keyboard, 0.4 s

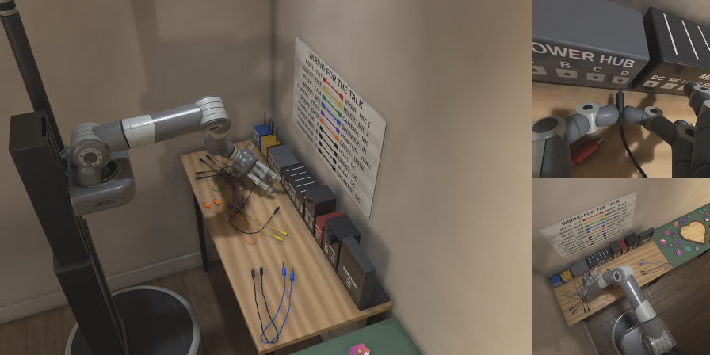R -3 1338 1619, 76 65 2, 27 -28 -92, 4, tips 0 -15 158, 30 91 178, 0 12 161, -30 91 178. Base. Camera 1382, -1 64 77, 100 1 0

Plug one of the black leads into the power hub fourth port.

> d2 x4 index 0 1 -1 ring 0 1 -1
